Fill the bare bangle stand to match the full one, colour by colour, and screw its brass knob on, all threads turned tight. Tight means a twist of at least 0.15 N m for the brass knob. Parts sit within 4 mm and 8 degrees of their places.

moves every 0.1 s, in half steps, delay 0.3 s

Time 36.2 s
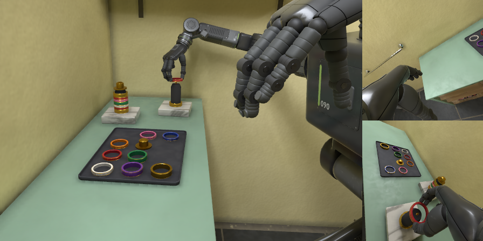C521 R496563538505599491424498435051t515513625i523580626m506579625r490542559l478540554e584530547 L533522325500600500599500514096t515512623i521394624m504394625r487393622l472396602e621492284

R500552498
R500556498
R500556498
R500550498
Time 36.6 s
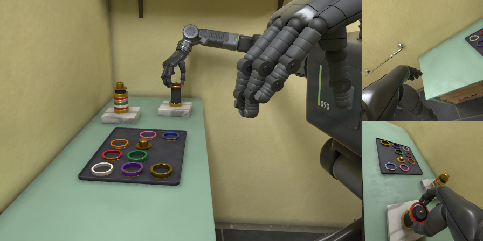C521 R496571538505599490424498435051t515513625i523580626m506579625r490542559l478540554e585530548 L533522325500600500599500514096t515512623i521394624m504394625r487393622l472396602e621492284

R500542498
R500528498
R500518498
R500506498
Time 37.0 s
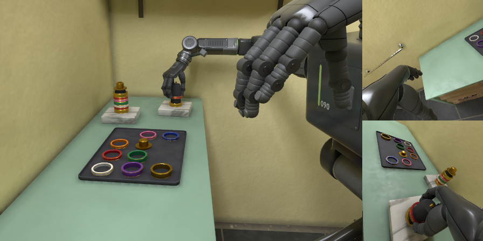C521 R496582538505599490424498435051t515513625i523580626m506579625r490542559l478540554e585531548 L533522325500600500599500514096t515512623i521394624m504394625r487393622l472396602e621492284

hold
Rt499506500i501498500
hold
hold
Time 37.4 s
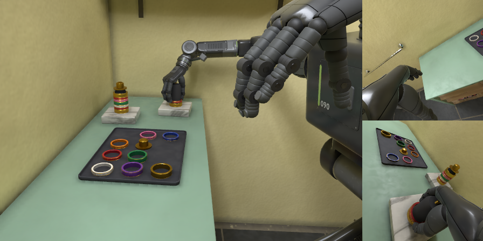C521 R496585538505599490424498435051t515513625i523580626m506579625r490542559l478540554e585531548 L533522325500600500599500514096t515512623i521394624m504394625r487393622l472396602e621492284

Rt500503500i500499500m500498500
R500496500t501500500i499500500m500499500
R500494500t500499500i499501500m500501500
R500490498t500498500i499502500m500502500
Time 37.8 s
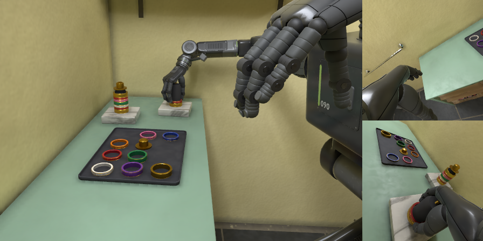C521 R496585538505599490424498435051t514513625i524579626m506579625r490542559l478540554e585531548 L533522325500600500599500514096t515512623i521394624m504394625r487393622l472396602e621492284

R500478498t500498500i500503500m500503500
R502462498t500497500i500503500m500503500
R502434498t500496500i500505500m500505500r500500502l500500502
R500410496l500499504
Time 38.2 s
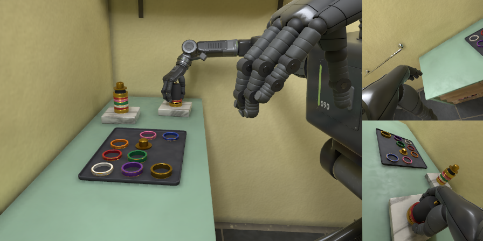C521 R496584538505599490424498435055t515511625i523581626m506581625r490542559l478540554e585531548 L533522325500600500599500514096t515512623i521394624m504394625r487393622l472396602e621492284

R497396490502504500500
R492404477502510500500r500500502l501499503
R482438447502518500500l501500502
R472474418500524498500r500500502
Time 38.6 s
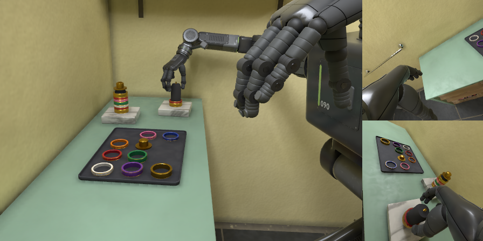C521 R496570538505599490424497435064t514507625i524586626m507586625r490542561l478540556e586531548 L533522325500600500599500514096t515512623i521394624m504394625r487393622l472396602e621492284

R463504397500528498500r500500502l500500501
R460514391502534500500
R458518387502538500500r500500502
R460516387502540500500
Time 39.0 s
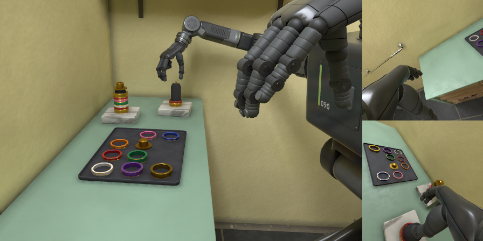C521 R492560526504599491416498446065t514507625i524586626m507586625r490542563l479539559e584530547 L533522325500600500599500514096t515512623i521394624m504394625r487393622l472396602e621492284

R460518389502540500500r500499501
R462518393502540500500e433494479
R464516395500542502500r500499501
R463514397502542502500
